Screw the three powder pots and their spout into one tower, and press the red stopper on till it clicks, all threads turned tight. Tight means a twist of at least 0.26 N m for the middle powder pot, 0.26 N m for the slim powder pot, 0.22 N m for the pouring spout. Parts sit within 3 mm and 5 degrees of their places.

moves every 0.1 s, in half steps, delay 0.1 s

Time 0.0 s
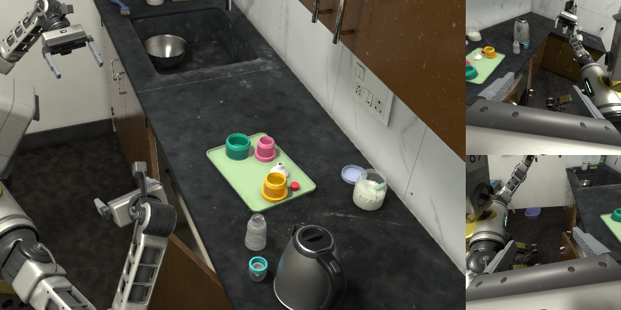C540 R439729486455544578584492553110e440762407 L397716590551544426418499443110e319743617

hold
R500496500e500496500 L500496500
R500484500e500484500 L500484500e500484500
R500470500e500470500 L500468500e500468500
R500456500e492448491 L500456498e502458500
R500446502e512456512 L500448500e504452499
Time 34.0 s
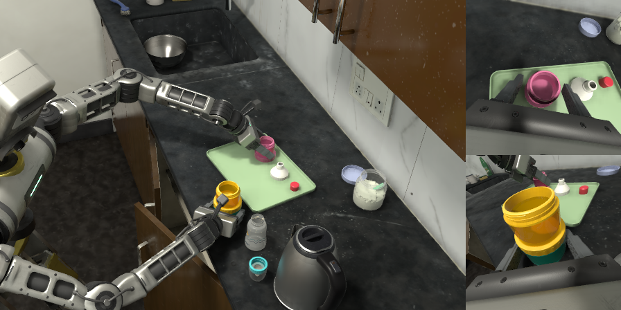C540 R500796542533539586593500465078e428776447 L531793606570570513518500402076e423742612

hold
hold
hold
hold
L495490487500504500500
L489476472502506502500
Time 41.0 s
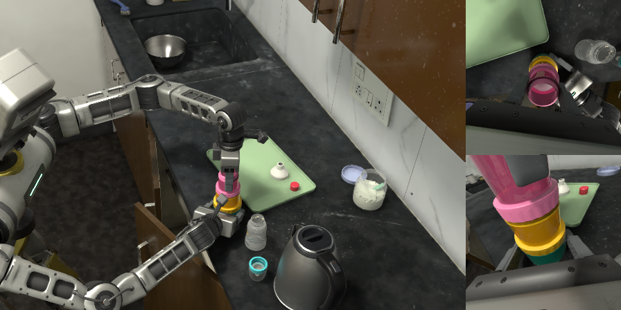C540 R500796542533539586594500465078e428776447 L499770541500600500490500401054e444729586

L498504502500616500500
L500504502500616502500
L500504502500616502500
L498504502500616500500
L498504502500616500500
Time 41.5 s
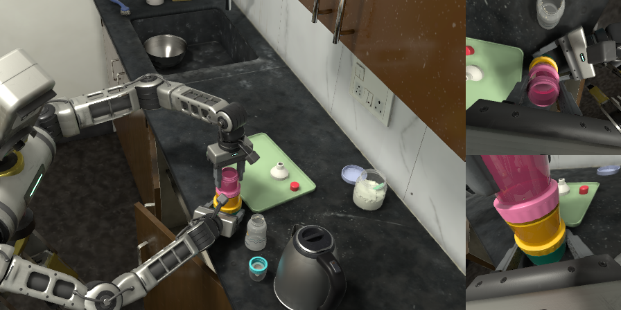C540 R500796542532539586594500465078e428776447 L499770541500600500407500462054e444729586

L500504502500616500500
L500504502500616500500
L501504504500614500500
L501504504500606500500
L500504502500592500500
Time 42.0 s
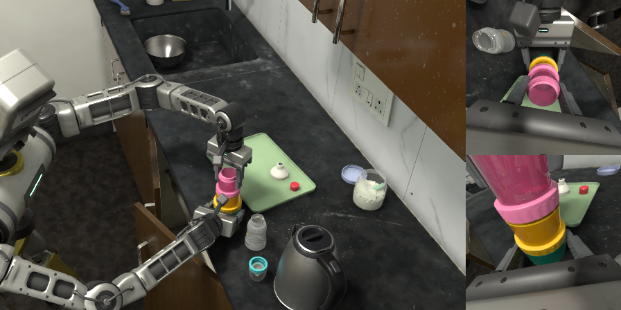C540 R500796542532539586594500465078e428776447 L499770541500600500423500564054e444730586

L502504502502568500500
L502504502502544500511
L502504502500522500500
L500504502500508500500
hold
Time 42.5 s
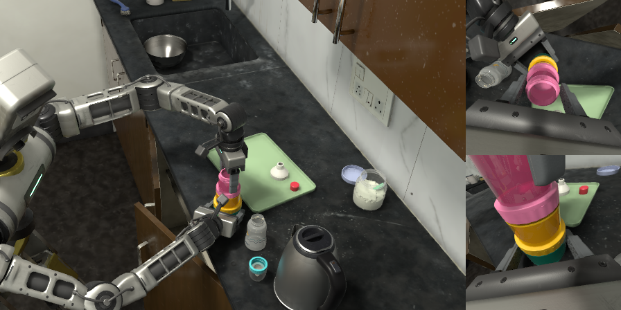C540 R500796542533539586593500464078e428776447 L499771541500600500468500595065e444730586

L500498500500494500500
L500498498500470500500
L500498498500442500500
L500498500500414500500
L500498500500394500500
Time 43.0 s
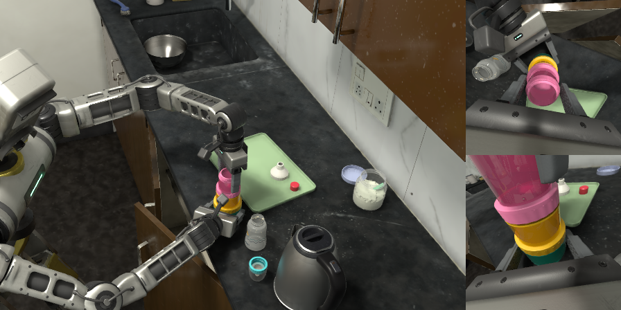C540 R500796542533539586593500464078e428776447 L499771541500600500449500586065e444730586

L500500500500386500500e500492500
L500502500500384500500
L500500500500384500500
L500500500500384500500
L500500500500384500500
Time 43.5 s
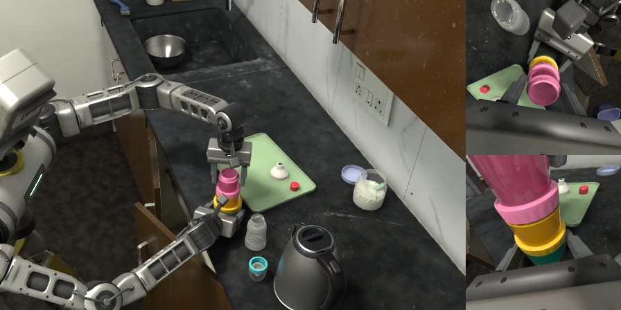C540 R500796542533539586593500465078e428776447 L499771541500600500400500500065e444729586

L500500500500384500500
L500500500500384500500
L500500500500384500500
L500500500500384500500
L500500500500384500500
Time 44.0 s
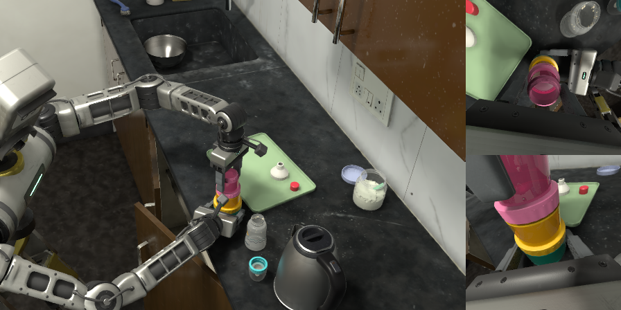C540 R500796542533539586593500465078e428776447 L499771541500600500453500412065e444729586

L500500500500384500500
L500500500500384500500
L500500500500384500500
L500500500500386500500
L500500500500394500500e500494500
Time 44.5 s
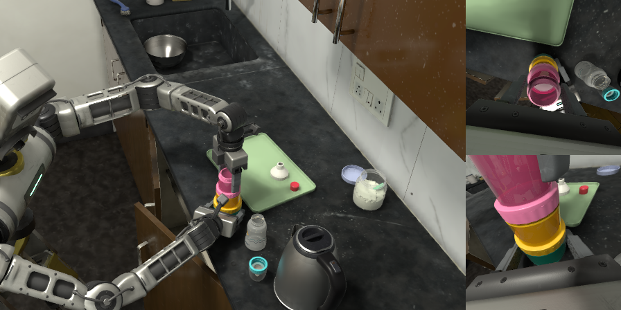C540 R500796542533539586593500465078e428776447 L499771541500600500555500417065e444730586

L498500500500408500500
L498498500500432500500
L500500500500456500484
L502500500500478500500
L500500500500492500500
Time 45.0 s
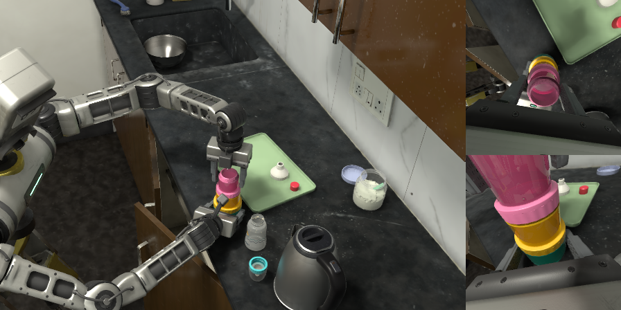C540 R500796542533539586593500465078e428776447 L499771541500600500597500476065e444729586

L500500500
L500500500500506500500
L500500500500530500500
L500502500500558500500
L500502500500584500500
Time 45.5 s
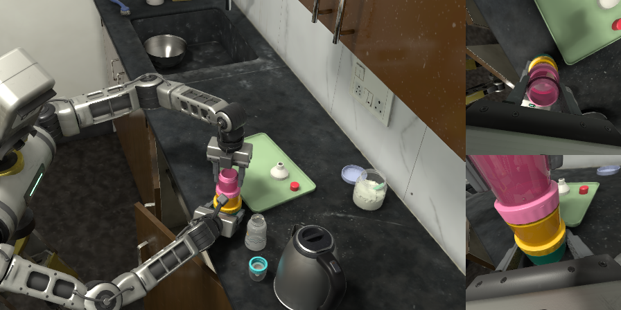C540 R500796542533539586593500465078e428776447 L499771541500600500596500471054e444729586

L500502500500602500500
L500502500500610500500
L498502500500612500500
L498502500500612500500
L498502500500610502500
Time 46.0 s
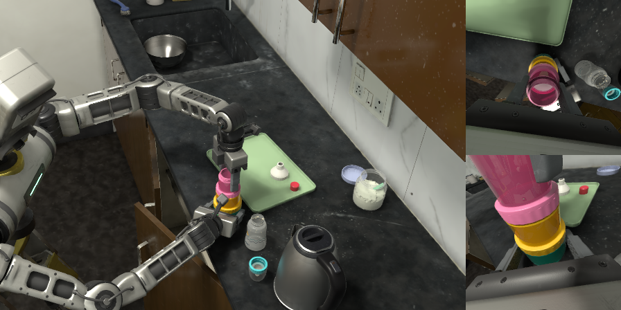C540 R500796542533539586594500465078e428776447 L499771541500600500535500406054e444729586

L500502500500610502500
L500502502500612500500
L498502502500612500500
L498502502500610500500
L500502502500610500500
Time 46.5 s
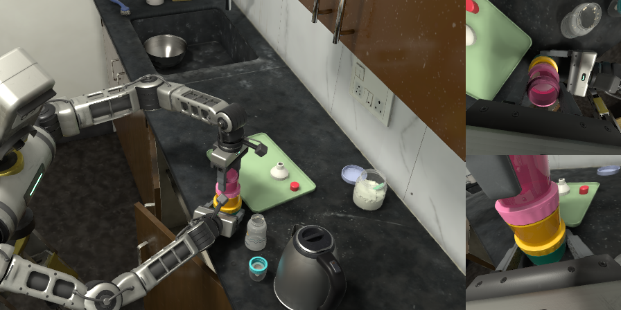C540 R500796542533540586594500465078e428776447 L499771541500600500437500422054e444730586

L500502502500612500500
L500502502500612500500
L500502502500612500500
L500502502500612500500
L500502502500610500500
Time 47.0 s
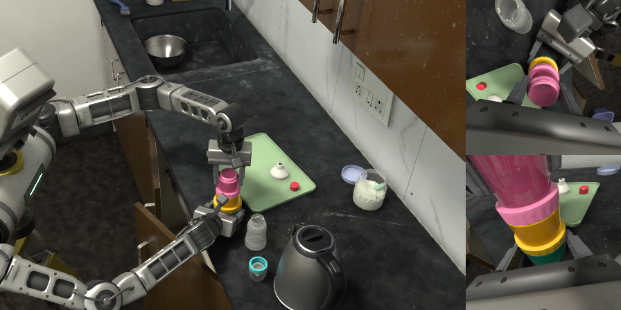C540 R500796542533540586593500464078e428775447 L499771541500600500401500514054e444730586

L500502502500600500500
L500504502500588500500
L498502498500574502500
L498502498500562502500
L498502500500548500500
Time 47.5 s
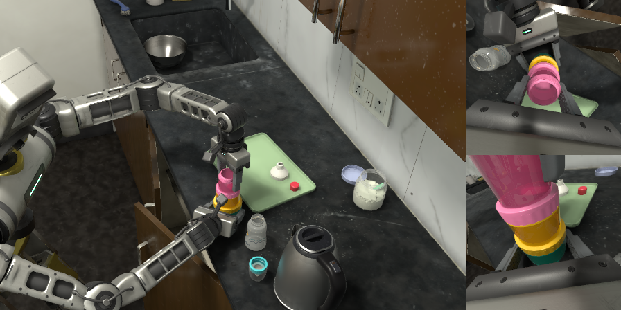C540 R500796542534539586593500463078e428776447 L499771541500600500444500583055e444730586

L498502500502538500500
L498502500502524500500
hold
hold
L500502502500502502518
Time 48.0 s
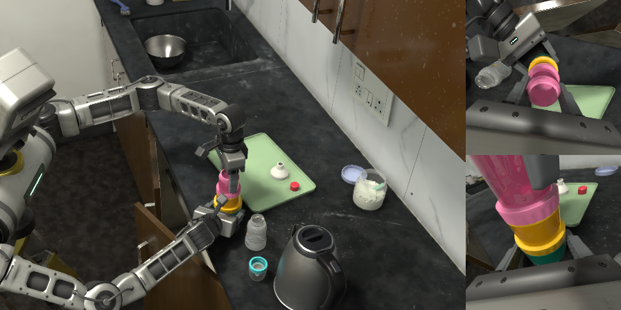C540 R500796542534539586593500463078e428776447 L499771541500600500467500595055e444731586

hold
L500502502500502500500
L500498500
L500496500500498500500
L503488504500484498500e500486500
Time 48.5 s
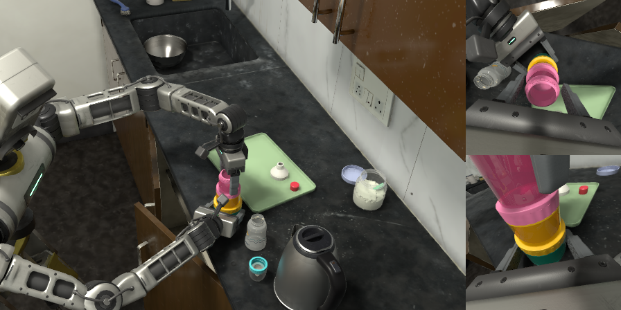C540 R500796542533539586593500464078e428776447 L499772541500600500468500595073e444731586

L510480510499462494500
L524484528497430484500
L539494544494404477500
L549498554487394472500
L556498559482392467500
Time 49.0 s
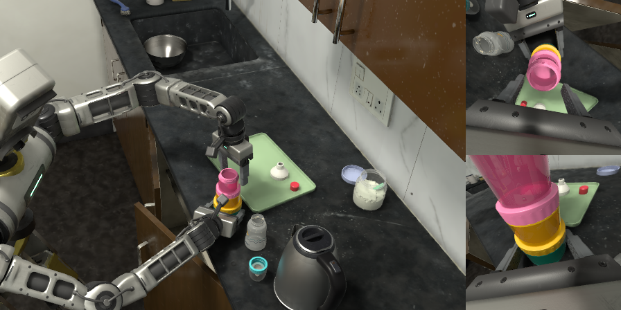C540 R500796542533539586593500465078e428776447 L504768547510599500428508569073e442729590

L557500563475392466500
L557502563467392465467
L556512561461396465500
L554526561455398466500
L555538563449402465500
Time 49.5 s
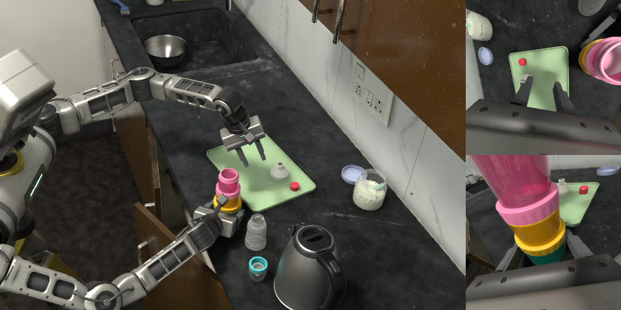C540 R500796542533539586593500465078e428776447 L519769563541591501412539473040e436733600

L555546563442406464500
L554548559436410465500
L549544556433416468500
L537532544442432474500
L524522528456452484500
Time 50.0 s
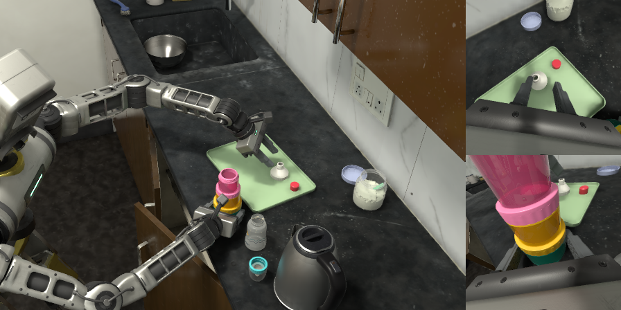C540 R500796542533539586593500465078e428776447 L533781580567575502480520404040e430744606

L512510512476476490500
hold
hold
hold
L508510500
